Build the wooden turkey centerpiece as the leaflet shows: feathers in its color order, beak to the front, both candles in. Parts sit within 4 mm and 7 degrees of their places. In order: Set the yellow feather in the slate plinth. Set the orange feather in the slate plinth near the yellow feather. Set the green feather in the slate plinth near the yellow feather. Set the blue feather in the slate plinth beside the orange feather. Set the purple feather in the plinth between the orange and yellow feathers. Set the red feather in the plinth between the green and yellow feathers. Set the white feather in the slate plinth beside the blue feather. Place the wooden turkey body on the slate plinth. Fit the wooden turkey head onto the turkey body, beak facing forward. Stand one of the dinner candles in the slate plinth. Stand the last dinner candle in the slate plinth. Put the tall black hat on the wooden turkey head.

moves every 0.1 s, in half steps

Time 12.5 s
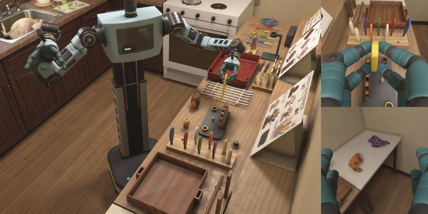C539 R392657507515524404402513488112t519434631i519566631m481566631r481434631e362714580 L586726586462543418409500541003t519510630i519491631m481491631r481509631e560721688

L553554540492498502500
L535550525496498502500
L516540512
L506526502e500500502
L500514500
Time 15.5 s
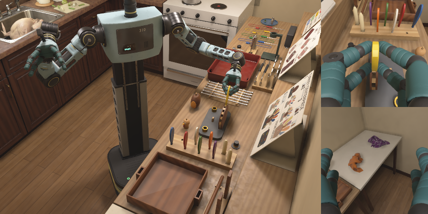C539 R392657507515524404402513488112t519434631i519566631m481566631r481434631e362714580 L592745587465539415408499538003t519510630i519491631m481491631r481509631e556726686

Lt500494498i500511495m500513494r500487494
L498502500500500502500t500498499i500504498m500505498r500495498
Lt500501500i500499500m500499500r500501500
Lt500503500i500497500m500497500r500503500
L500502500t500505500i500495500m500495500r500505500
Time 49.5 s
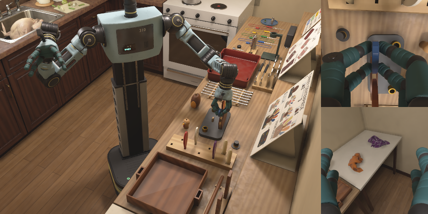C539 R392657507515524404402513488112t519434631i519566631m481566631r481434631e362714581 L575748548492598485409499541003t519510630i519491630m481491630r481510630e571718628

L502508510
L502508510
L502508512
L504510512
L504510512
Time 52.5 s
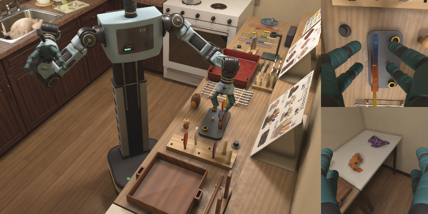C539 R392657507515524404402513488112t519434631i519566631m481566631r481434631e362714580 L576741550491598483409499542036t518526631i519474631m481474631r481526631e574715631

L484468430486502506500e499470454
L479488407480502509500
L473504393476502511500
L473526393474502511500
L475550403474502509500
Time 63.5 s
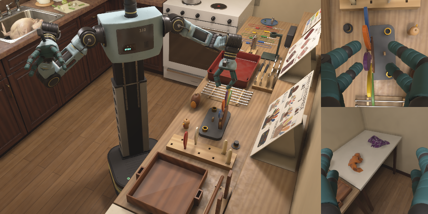C539 R392657507515524404402513488112t519434631i519566631m481566631r481434631e361714580 L579724571483591462411503546036t518526631i519474631m481474631r481525631e581711660

L416464422510500498500e515478398
L412474419510500498500e507478390
L409484417508500498500e499476392
L407494415508500496500e485482388
L409504417508500496500e477482393
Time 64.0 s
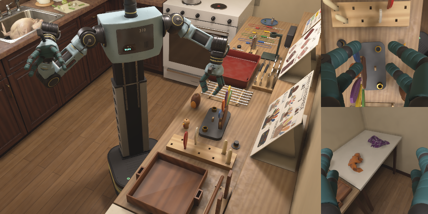C539 R392657507515524404402513488112t519434631i519566631m481566631r481434631e361714580 L559720552487595470411502546036t518526631i519474631m481474631r481525631e582706636

L414516421508500496500e467488399
L422534428508498498500
L428554436510498498500
L436576444510498496500
L442592450508500496500
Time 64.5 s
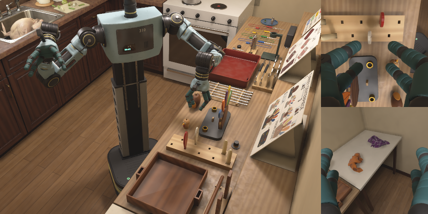C539 R392657507515524404402513488112t519434631i519566631m481566631r481434631e362714580 L543731537490597479411500545036t518526631i519474631m481474631r481526631e573706617

L449600454508500496500
L453600457508500496500
L459590465506500498500
L467576473504500498500
L479556483
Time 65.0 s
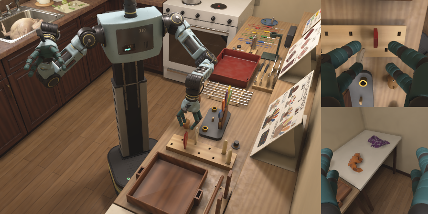C539 R392657507515524404402513488112t519434631i519566631m481566631r481434631e362714580 L534751528492599485410500545036t518526631i519474631m481474631r481526631e562711608

L490538492
L496520498
hold
hold
hold
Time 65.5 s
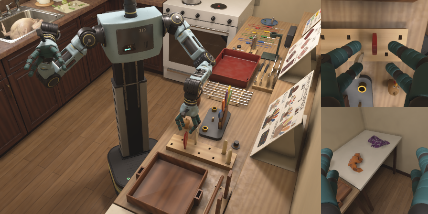C539 R392657507515524404402513488112t519434631i519566631m481566631r481434631e362714580 L533755527492599485410500545036t518526631i519474631m481474631r481526631e560712608

hold
L500506502t500495500i500505500m500505500r500496500
L500514502
L498528500t500495500i500505500m500505500r500496500
L498538496t500495500i500505500m500505500r500496500
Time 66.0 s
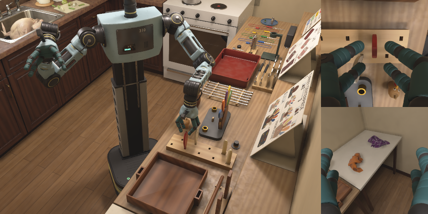C539 R392657507515524404402513488112t519434631i519566631m481566631r481434631e362714580 L532758527492599485411500545027t518521631i519479631m481479631r481522631e559713608

L496546496t500495500i500505500m500505500r500496500
L498548496t500495500i500505500m500505500r500496500
L498538498t500495500i500505500m500505500r500496500
L500526498t500495500i500505500m500505500r500496500
Lt500495500i500505500m500505500r500496500
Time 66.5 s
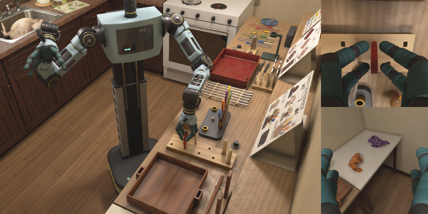C539 R392657507515524404402513488112t519434631i519566631m481566631r481434631e362714580 L532767525492599485411500545012t518513631i519485631m481486631r481516631e556716608

L500506502t500495500i500505500m500505500r500496500
Lt500495500i500505500m500505500r500496500
Lt500495500i500505500m500505500r500496500
Lt500501500i500500499m500505500r500496501
Lt500498499i500502499m500502499r500499500
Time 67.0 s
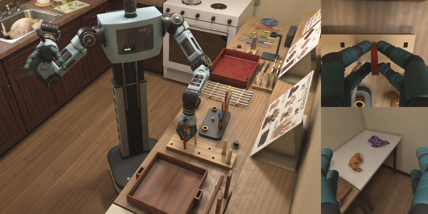C539 R392657507515524404402513488112t519434631i519566631m481566631r481434631e362714580 L531767525492598485411500545006t518510632i519488632m481491632r481512631e556716608

Lt500494497i500509496m500507496r500494497
Lt500490496i500515494m500512494r500488494
Lt500488495i500518492m500516492r500485493
hold
hold
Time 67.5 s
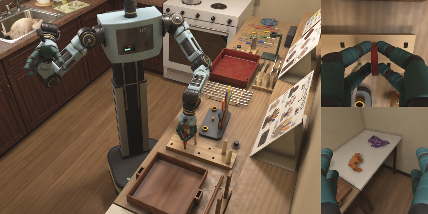C539 R392657507515524404402513488112t519434631i519566631m481566631r481434631e362714580 L531767525492598485411500545003t519509631i519490631m481492631r481511630e556716608

L502496504
L502490504
L502480504
L500464502e510484494
L500450504
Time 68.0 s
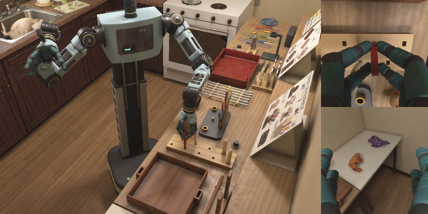C539 R392657507515524404402513488112t519434631i519566631m481566631r481434631e362714580 L532764525492598484411500545003t519509631i519490631m481492631r481511630e557715608

L504436508
L508430514500500500500
L519428529498500500500
L531432547496500502500
L546438571494500502500
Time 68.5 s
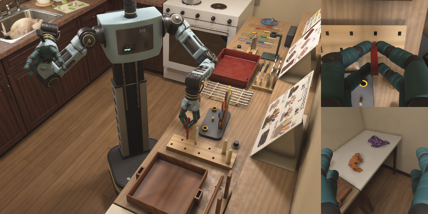C539 R392657507515524404402513488112t519434631i519566631m481566631r481434631e361714580 L535748531492598482410501545003t519508631i519490631m481492631r481511630e563711610

L559442586494500504500
L565444596494500504500
L567444598494500504500
L565446598494500504500e561470598
L565446598494500504500e555462604
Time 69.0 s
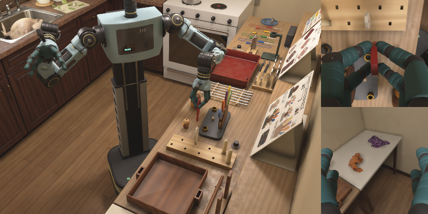C539 R392657507515524404402513488112t519434631i519566631m481566631r481434631e361714580 L549735552489596476410501544003t519508631i519490631m481492631r481511630e578709630

L565446600494500504500
L567446600494500504500
L567454600492500506500
L567462598490500506500
L557472584488500506500e506288644
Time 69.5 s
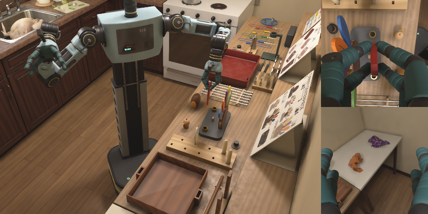C539 R392657507515524404402513488112t519434631i519566631m481566631r481434631e362714580 L565725573486594468410501544003t519508631i519490631m481492631r481511630e588693660

L542480565488502506500e479266607
L538486553488500506500e456308575
L539490549488498506500
L552494562482498509500
L568498582476496511500
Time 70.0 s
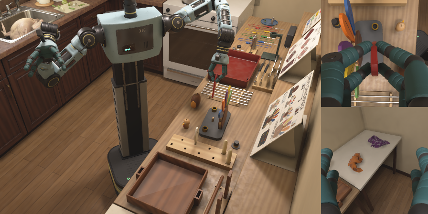C539 R392657507515525404402513488112t519434631i519566631m481566631r481434631e361714580 L574723586480589459410501544003t519508631i519490631m481492631r481511630e580654680

L581500600470496513500
L583500608468496515500
L583504604468498515500
L581510596468498515500
L576526580470500513500e481570547
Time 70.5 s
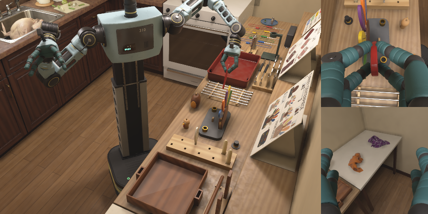C539 R392657507515524404402513488112t519434631i519566631m481566631r481434631e361714580 L593723608473572437409501541003t519508631i519490631m481492631r481511630e567656700

L570542562472500513500e499584528
L555558532476500511500e514592510
L538568505482500509500e522580493
L517568481490500506500e526568485
L499562466496500502500
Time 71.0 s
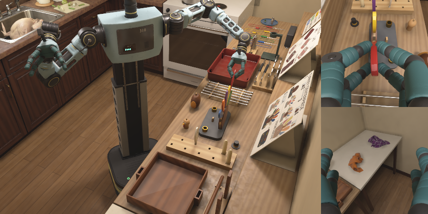C539 R393657507515524404402513488112t519434631i519566631m481566631r481434631e361714580 L603736611467559426409500541003t519508631i519490631m481492631r481511630e569675702

L487552460
L483546462
L485534470m500514493r500485493
L489524480
L492512490
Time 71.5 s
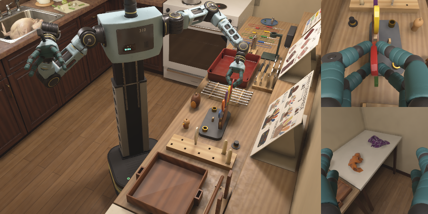C539 R392657507515524404402513488112t519434631i519566631m481566631r481434631e362714580 L600745603468559426409501541003t519508631i519490631m481492631r481511630e574679697

hold
L496500500
hold
hold
hold
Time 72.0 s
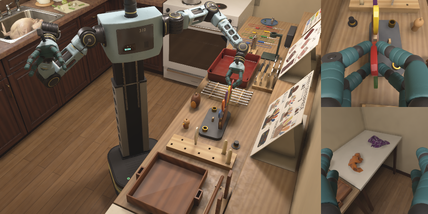C539 R392657507515524404402513488112t519434631i519566631m481566631r481434631e362714580 L599746603468559426409501540003t519508631i519490631m481492631r481511630e574679697

hold
hold
hold
L498500500
L496500500498500498500
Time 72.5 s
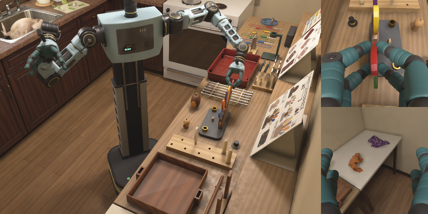C539 R392657507515524404402513488112t519434631i519566631m481566631r481434631e362714580 L599746603468559426409501540003t519508631i519490631m481492631r481511630e574679697

L496502498498502496500
L496502498496504496500
L496502498498504496500
L496504496
L494506494
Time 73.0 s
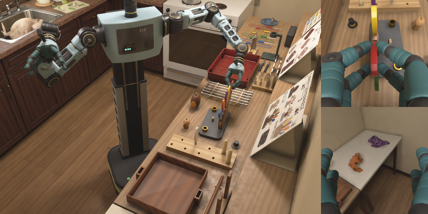C539 R392657507515524404402513488112t519434631i519566631m481566631r481434631e362714580 L599747602468559426409504542003t519508631i519490631m481492631r481511630e574679696

L494508494
L496508494
L496508494
L496508492
L494508492
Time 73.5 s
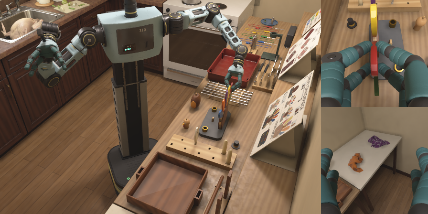C539 R392657507515524404402513488112t519434631i519566631m481566631r481434631e362714580 L598748600468559426409504542003t519508631i519490631m481492631r481511630e575679695

L494508492
L496508494
L496510494
L496510494
L494508492
